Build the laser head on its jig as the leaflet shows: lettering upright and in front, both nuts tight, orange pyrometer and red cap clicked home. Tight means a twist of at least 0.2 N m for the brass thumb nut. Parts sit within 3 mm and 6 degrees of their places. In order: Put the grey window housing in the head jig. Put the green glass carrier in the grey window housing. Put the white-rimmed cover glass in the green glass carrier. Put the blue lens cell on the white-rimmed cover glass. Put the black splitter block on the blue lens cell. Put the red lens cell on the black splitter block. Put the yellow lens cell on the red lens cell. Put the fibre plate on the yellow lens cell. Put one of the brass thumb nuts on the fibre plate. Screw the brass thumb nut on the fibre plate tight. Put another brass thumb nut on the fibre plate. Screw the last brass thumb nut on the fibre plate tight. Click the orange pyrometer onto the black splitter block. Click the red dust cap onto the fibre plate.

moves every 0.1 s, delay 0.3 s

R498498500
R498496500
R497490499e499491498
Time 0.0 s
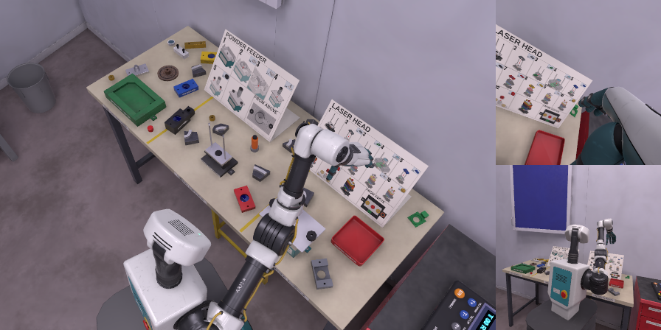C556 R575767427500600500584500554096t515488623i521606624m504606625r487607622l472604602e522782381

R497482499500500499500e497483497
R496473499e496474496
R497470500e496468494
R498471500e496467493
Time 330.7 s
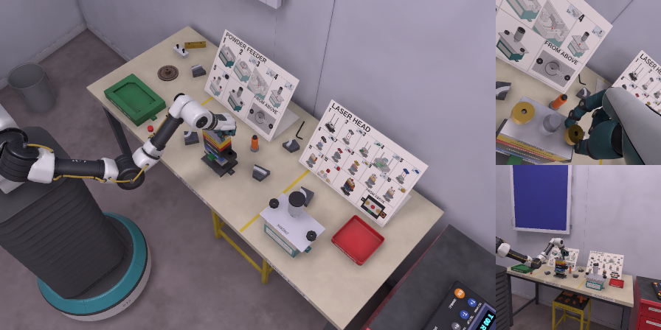C556 R481818496500600500580500560000t502537625i529560626m507544570r490542562l479541555e401812451

Rt513508498i493491496
Rt513509497i493490496
Rt513511496i494489496
Ri495488496
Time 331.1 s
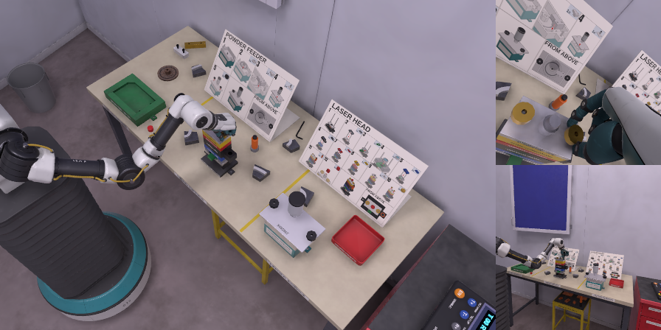C556 R481818496500600500580500560006t506533625i524563626m507544570r490542562l479541555e401812451

Rt509513496
Rt504499500i498501500
Rt502496500i499504500
Rt501495500i499505500
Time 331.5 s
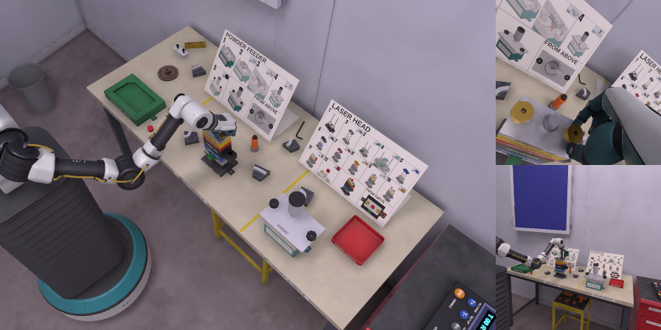C556 R481818496500600500580500560010t514530625i516565626m507544570r490542562l479541555e401812451

Rt496497500i503503500
Rt489501500i510499500
Rt484506500i515494500
Rt486508500i514492500
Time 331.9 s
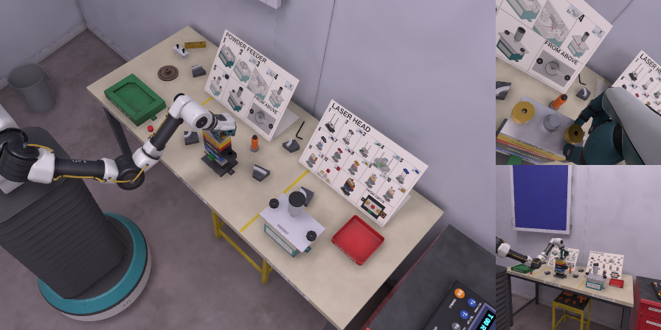C556 R480818496500600500580500560016t516526625i515569626m507544570r490542562l479541555e401812451

Rt494509499i506492499
Rt503511499i498490498
Rt509513499i493487497
Rt511508500i493489497
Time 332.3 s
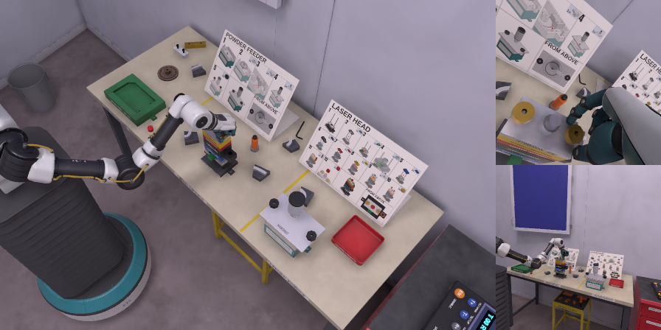C556 R481818496500600500580500560008t499531625i531564626m507544570r490542562l479541555e401812451

Rt511507500i494490497
Rt511507499
Rt511508498i494490496
Rt511508497i493490496
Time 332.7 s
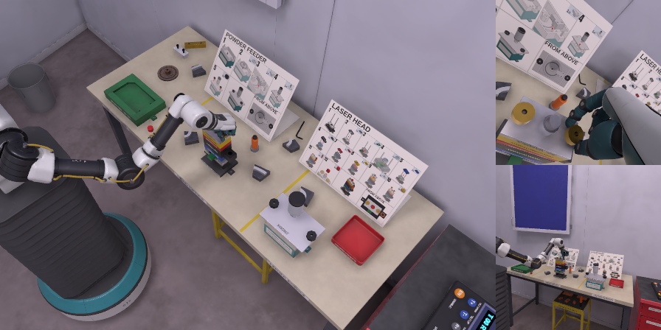C556 R481818496500600500580500560002t502535625i528561626m507544570r490542562l479541555e401812451

Rt512509496i493490495
Rt511510496i493489495
Rt511512496i495488496
hold
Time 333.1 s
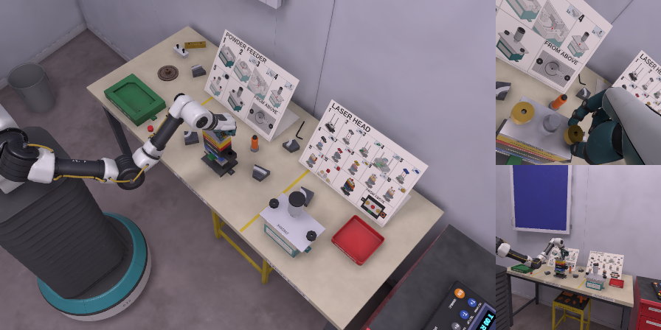C556 R481818496500600500580500560006t507533625i524564626m507544570r490542562l479541555e401812451

Rt503499500i497500500
Rt502496500i498502500
Rt501495500i498504500
R498498500t498496500i501503500
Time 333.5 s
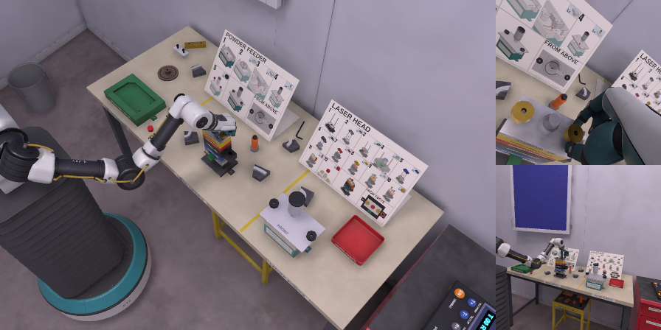C556 R481818496500600500580500560010t516530625i516566626m507544570r490542562l479541555e401812451

Rt491499500i508501500
Rt485503500i514497500
Rt484507500i515493500
Rt490509499i509492499
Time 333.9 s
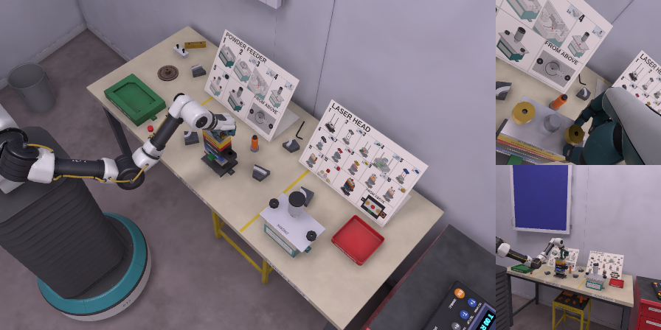C556 R480818496500600500580500560016t515526625i515569626m507544570r490542562l479541555e401812451

Rt500511499i501490498
Rt508513499i495488497
Rt511512499i493487497
Rt510506500i494491498
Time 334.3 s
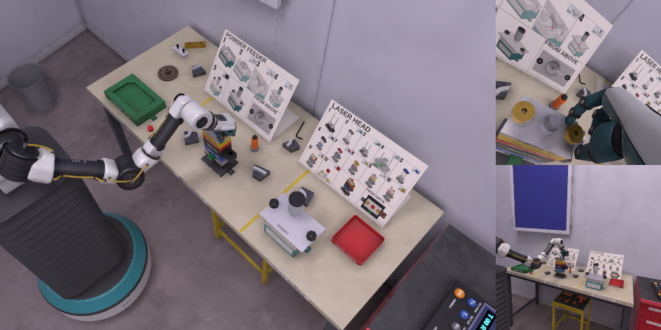C556 R481818496500600500580500560004t499534625i531561625m507544570r490542562l479541555e401812451

Rt510506499
Rt511506498i494491496
Rt511507498i493491496
Rt512508497i493491496
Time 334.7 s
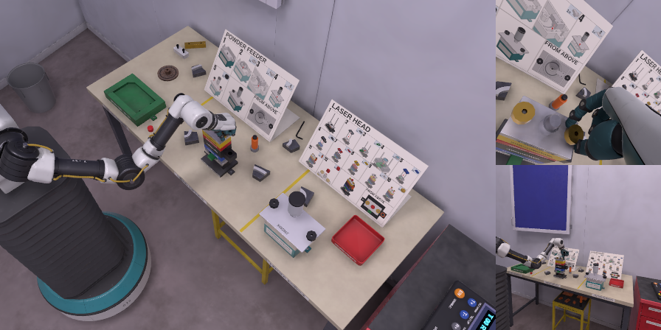C556 R481818496500600500580500560001t503536625i528561626m507544570r490542562l479541555e401812451

Rt512509497i493490496
Rt511511496i494489496
Rt511512496
hold
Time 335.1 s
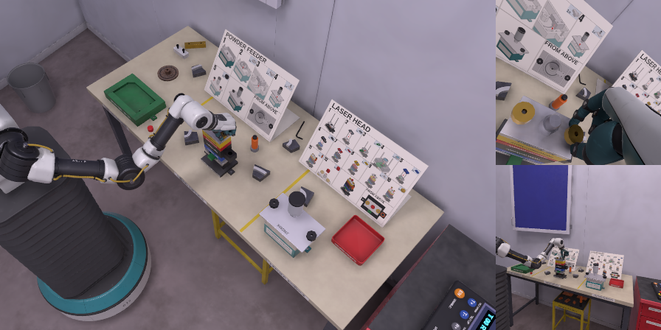C556 R481818496500600500580500560007t509532625i521564626m507544570r490542562l479541555e401812451

Rt503498500i498502500
Rt501495500i498504500
Ri499504500
Rt494497500i505502500
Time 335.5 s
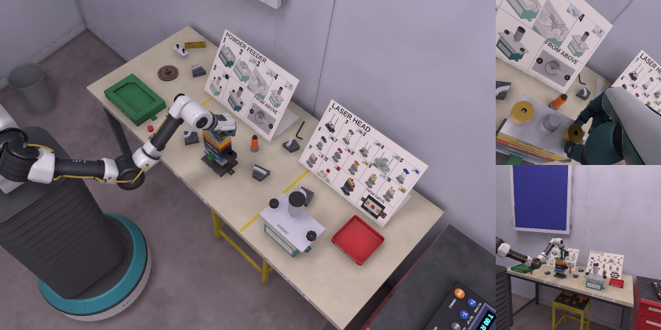C556 R481819496500600500580500560010t516530625i516565626m507544570r490542562l479541555e401812451

Rt488502500i512499500
Rt483506500i515494500
Rt487509500i512492500
Rt495510499i504491499
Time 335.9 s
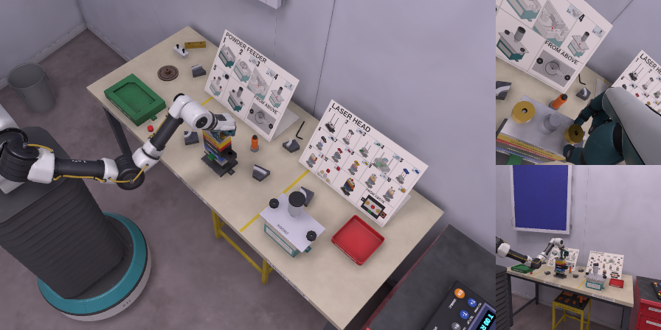C556 R480818496500600500580500560016t514525625i517569626m507544570r490542562l479541555e401812451

Rt505512499i497489498
Rt510513498i493487496
Rt511507500i494490497
hold
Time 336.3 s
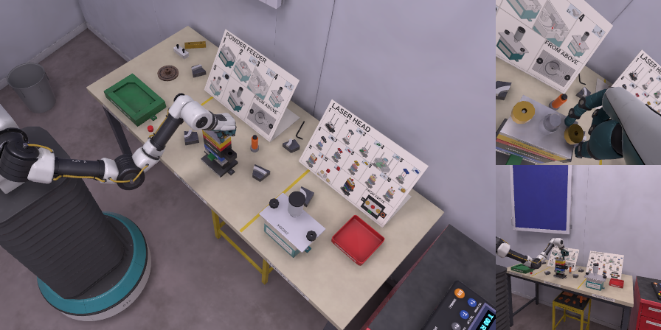C556 R481818496500600500580500560001t500536625i530561625m507544570r490542562l479541555e401812451

Rt511506499i494491497
Rt512507498i494491496
Rt513507497i493491496
Rt513509497i493490496
Rt513510497i493489496
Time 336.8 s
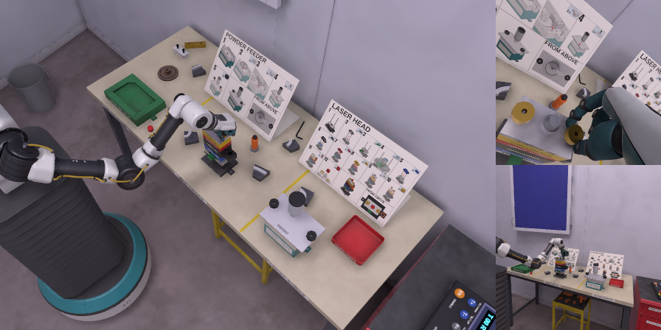C556 R481818496500600500580500560003t503535625i527561626m507544570r490542562l479541555e401812451

Rt512512496i494488496
hold
Rt504499500i497500500
Rt502496500i499503500
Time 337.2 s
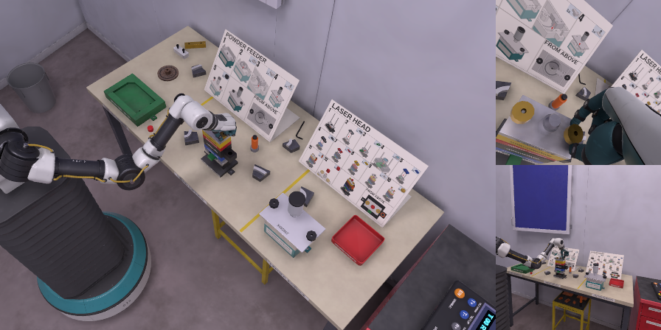C556 R481819496500600500580500560008t510531625i520565626m507544570r490542562l479541555e401812451

Rt501495500i499504500
Rt498496500i503503500
Rt490499500i509500500
Rt485504500i515496500
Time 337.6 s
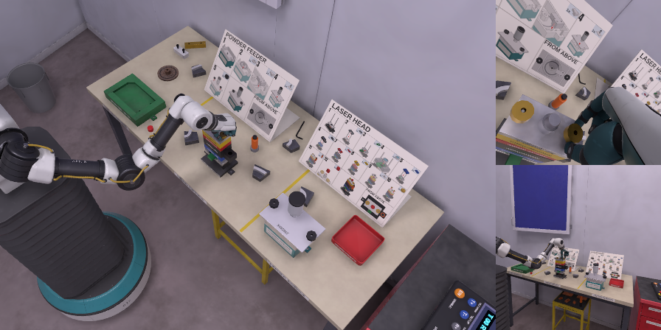C556 R481819496500600500580500560012t515529625i515567626m507544570r490542562l479541555e401812451

Rt484508500i514492500
Rt492509499i508492499
Rt501511499i499490498
Rt509513499i494488497
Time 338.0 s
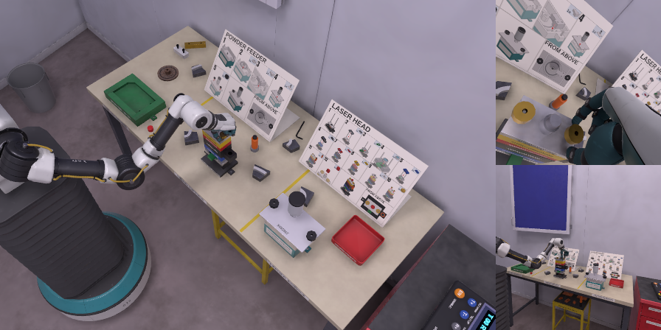C556 R480818496500600500580500560015t507526625i523569626m507544570r490542562l479541555e401812451

Rt510512499i493487497
Rt510507500i494490497
Rt511506499i494491497
Rt511507498i493491496
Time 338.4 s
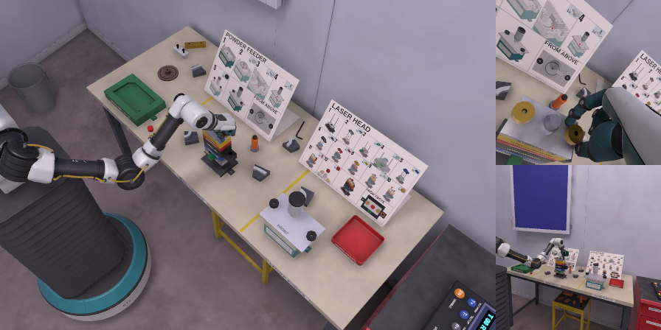C556 R481818496500600500580500560001t501537624i529560625m507544570r490542562l479541555e401812451

Rt511507498i493490496
Rt511509497i493489496
Rt511510497i494489496
Rt511511496i495488496
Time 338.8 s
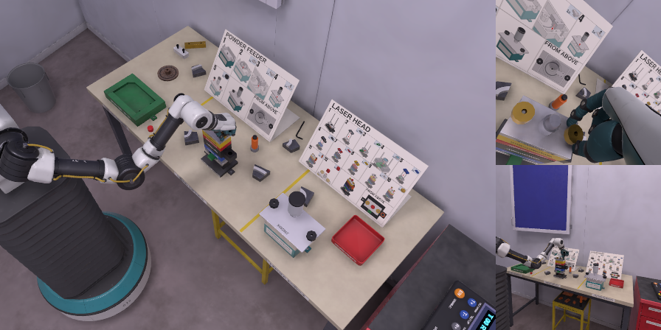C556 R481818496500600500580500560005t506534625i525563626m507544570r490542562l479541555e401812451

Ri496487496
Rt507513496
Rt502497500i498502500
Rt500495500i499505500
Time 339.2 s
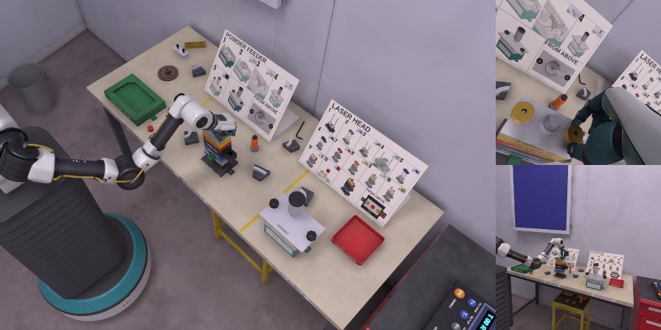C556 R481818496500600500580500560009t514531625i517565626m507544570r490542562l479541555e401812451

Rt498495500i500504500
Rt493497500i507502500
Rt486502500i513498500
Rt484507500i516494500
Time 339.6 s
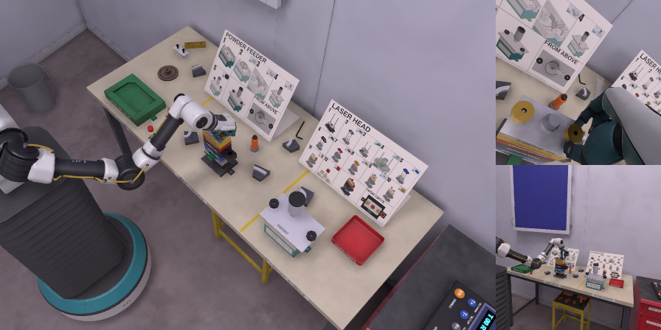C556 R481818496500600500580500560012t517528625i515567626m507544570r490542562l479541555e401812451

Rt489509499i511492499
Rt498510499i503490499
Rt506512499i495488498
Rt510512499i493487497
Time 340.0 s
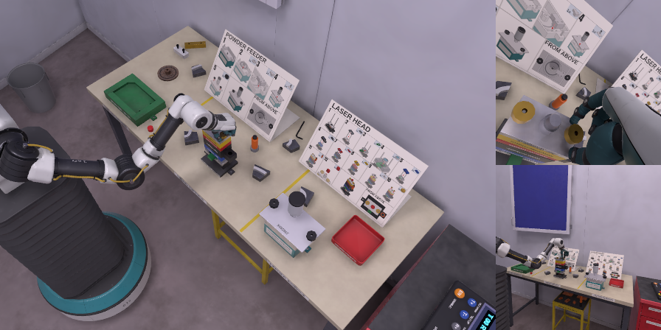C556 R480818496500600500580500560013t504528625i527567626m507544570r490542562l479541555e401812451

Rt510507500i493491497
Rt510506499
Rt511506498i494491496
Rt511507498i494491496
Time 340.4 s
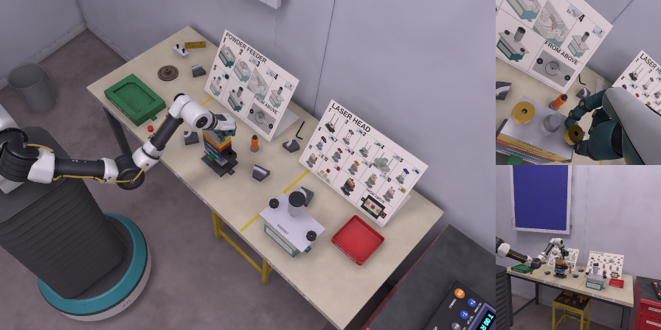C556 R481818496500600500580500560000t502537625i529559626m507544570r490542562l479541555e401812451

Rt512508497i494490496
Rt512509497i493490496
Rt512511496i494489496
Rt511512496i495488496
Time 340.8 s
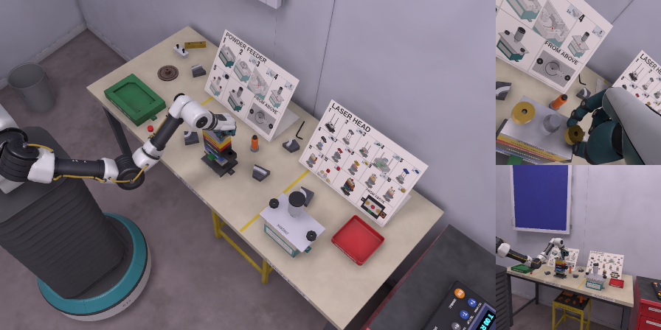C556 R481818496500600500580500560004t505534625i526562626m507544570r490542562l479541555e401812451

Rt509513496i497487496
Rt504499500i497501500
Rt502496500i498504500
Rt500496500i499504500
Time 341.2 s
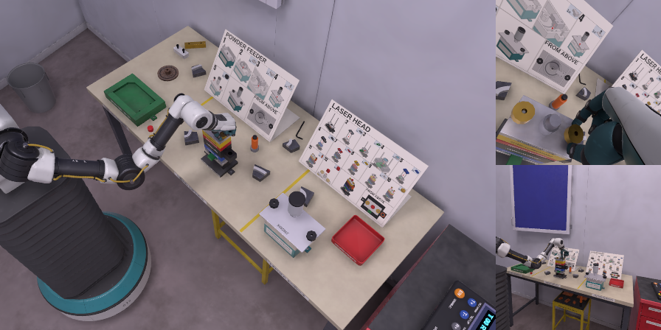C556 R481819496500600500580500560010t514530625i517565626m507544570r490542562l479541555e401812451

Rt496497500i504503500
Rt489501500i511499500
Rt484505500i515495500
Rt485508499i514492499
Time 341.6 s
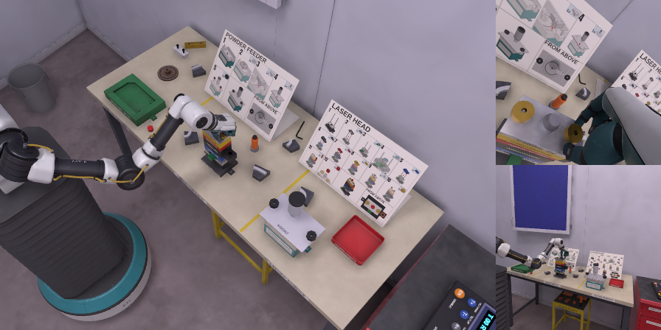C556 R481818496500600500580500560014t516527625i514569626m507544570r490542562l479541555e401812451

Rt493509499i506492499
Rt503511499i498490498
Rt510513499i493487497
Rt512508500i493489497
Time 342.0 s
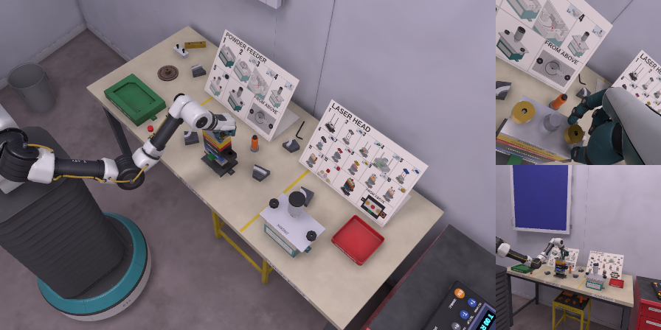C556 R481818496500600500580500560010t501529625i529565626m507544570r490542562l479541555e401812451

Ri494490497
Rt511507499i494490497
Rt512507498i494490496
Rt512508498i493490496
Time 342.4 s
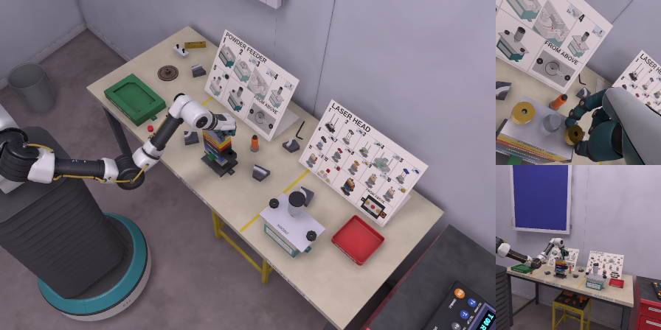C556 R481818496500600500580500560001t502536625i529561626m507544570r490542562l479541555e401812451

Rt513508497i493490496
Rt513510497i493489496
Rt512511496i494487496
hold
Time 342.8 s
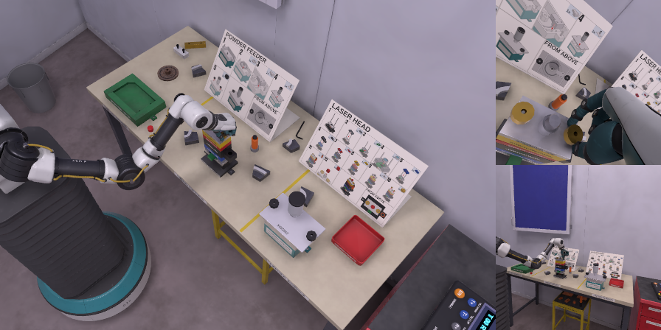C556 R481818496500600500580500560006t506533625i524564626m507544570r490542562l479541555e401812451

Rt503499500i497500500
Rt501496500i499502500
Rt501495500i500504500
Rt498496499i502503499
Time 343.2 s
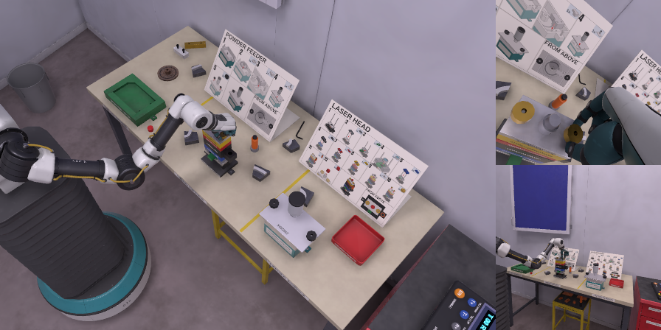C556 R481818496500600500580500560009t515531625i516566626m507544570r490542562l479541555e401812451

Rt492499499i508501499
Rt485503500i513497500
Rt484507500i515493500
Rt490509500i509492500
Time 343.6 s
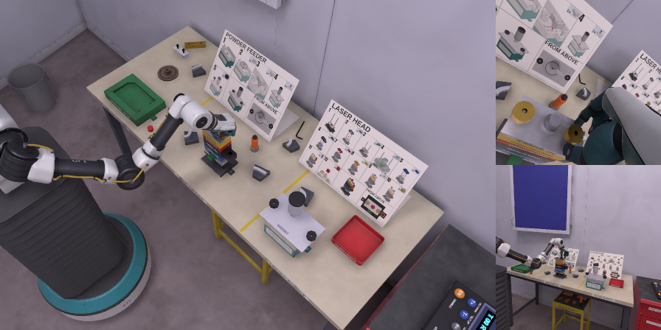C556 R480818496500600500580500560016t516526625i516570626m507544570r490542562l479541555e401812451

Rt499511500i501490499
Rt508513499i495488497
Rt510512499i493487497
Rt510506499i494491497
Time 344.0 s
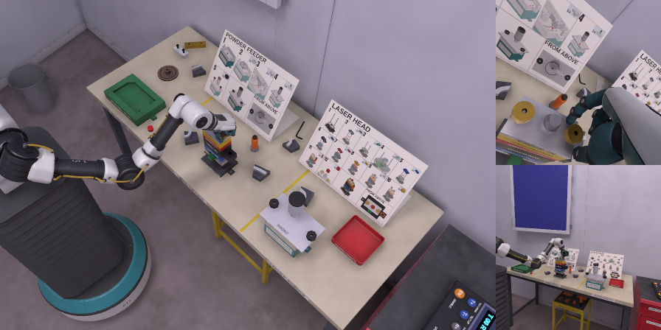C556 R481818496500600500580500560006t499533625i531563625m507544570r490542562l479541555e401812451

Rt510506499i494491497
Rt511506498i494491496
Rt511507498i493491496
Rt512508497i493491496
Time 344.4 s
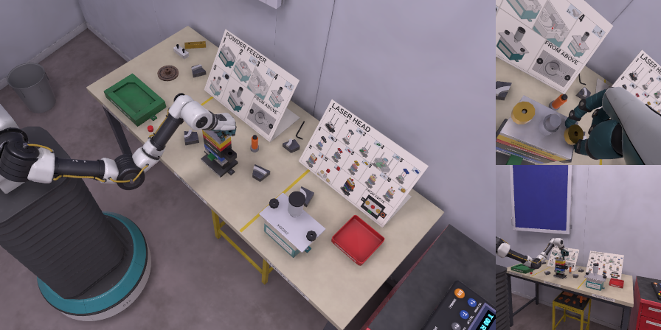C556 R481818496500600500580500560001t503537625i528560626m507544570r490542562l479541555e401812451

Rt512509497i493490496
Rt511511496i494489496
R498498500t510512496
Rt508513496
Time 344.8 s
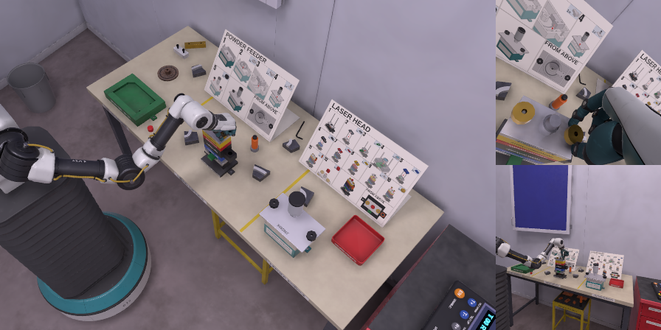C556 R481819496500600500580500560007t508532625i522564626m507544570r490542562l479541555e401812451

Rt503498500i498502500
Rt502495500i498505500
Rt500495500i499505500
Rt495497500i505502500
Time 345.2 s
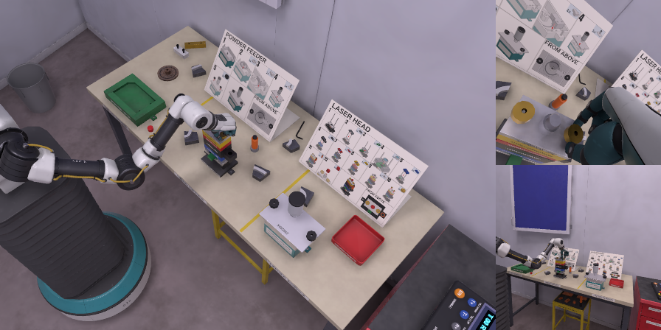C556 R481819496500600500580500560010t515530625i516565625m507544570r490542562l479541555e401812451

Rt488502500i512498500
Rt483506500i515494500
Rt487509500i512492500
Rt495510499i504491499
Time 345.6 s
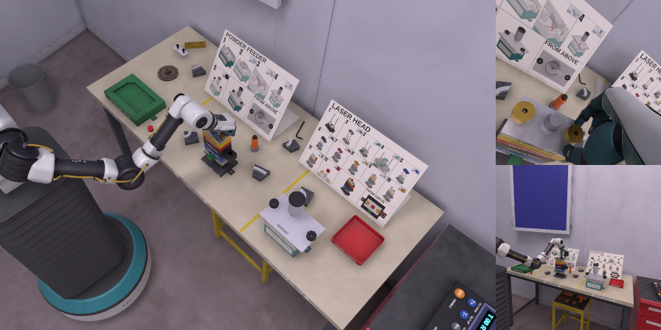C556 R480818496500600500580500560017t515525625i516570626m507544570r490542562l479541555e401812451

Rt505512499i497489498
Rt510513499i493487497
Rt511507500i494490498
Rt511506499
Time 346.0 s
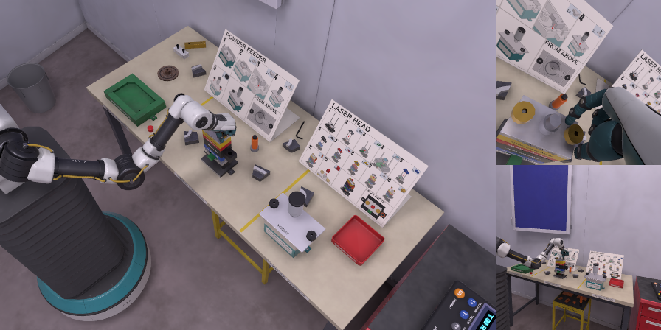C556 R481819496500600500580500560003t499535625i531561625m507544570r490542562l479541555e401812451

Ri494491496
Rt511507498i493491496
Rt512508497i493491495
Rt513509497i493490496
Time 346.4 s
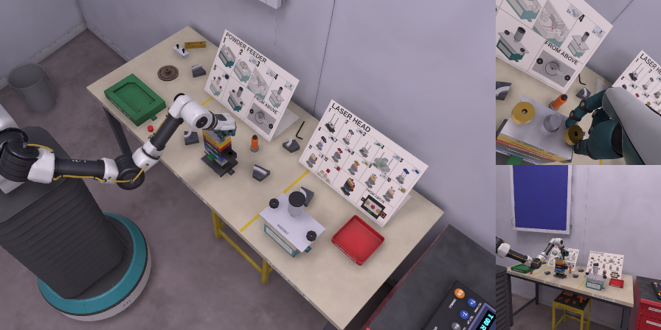C556 R481818496500600500580500560002t503536625i528561626m507544570r490542562l479541555e401812451

Rt513511497i494489496
Rt512512496i495488496
Rt510513496
Rt504499500i497500500
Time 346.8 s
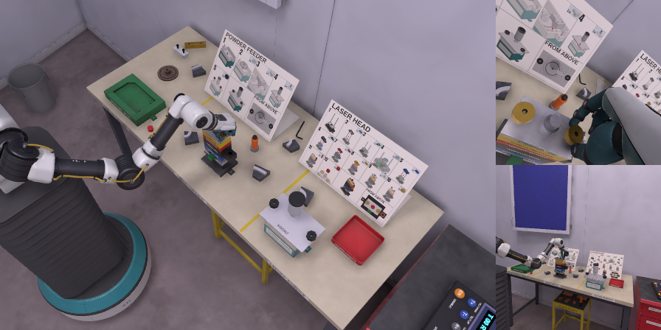C556 R481819496500600500580500560008t508531625i521565626m507544570r490542562l479541555e401812451

Rt503496500i499503500
Rt501495500i499504500
Rt498496499i503503499
Rt490500500i509500500
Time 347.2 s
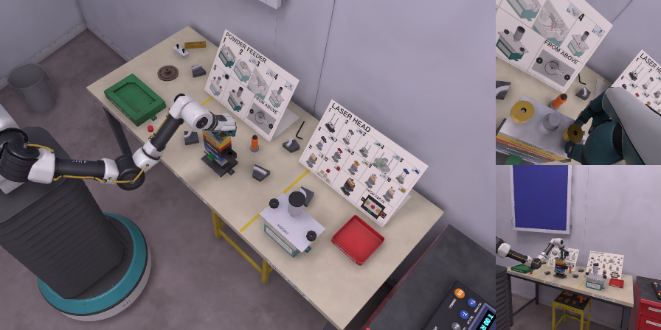C556 R481819496500600500580500560011t515529625i515566626m507544570r490542562l479541555e401812451

Rt484505500i514496500
Rt484508500i514493500
Rt492509500i508492500
Rt502511499i500490498
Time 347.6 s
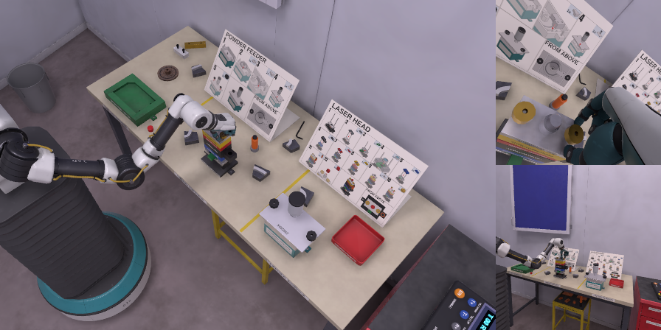C556 R480819496500600500580500560016t510526625i520569626m507544570r490542562l479541555e401812451

Rt509513499i494487497
Rt510512498i493487496
Rt511507499i494490497
Ri494491497
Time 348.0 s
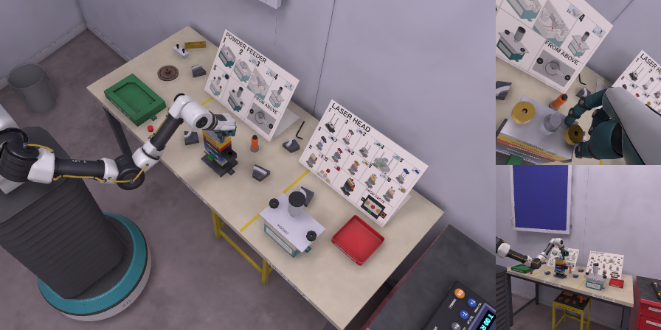C556 R481819496500600500580500560003t499535625i531561626m507544570r490542562l479541555e401812451

Rt511506499i493491497
Rt512507498i493491496
Rt512509497i493490496
Rt512510496i494489496
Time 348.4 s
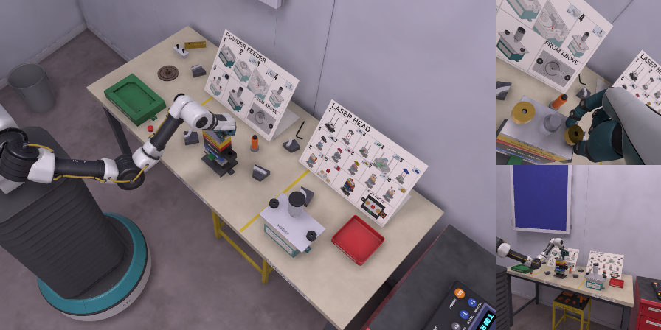C556 R481819496500600500580500560003t504535625i528561626m507544570r490542562l479541555e401812451

Rt511511496i494488496
hold
Rt507513496
Rt502498500i499502500
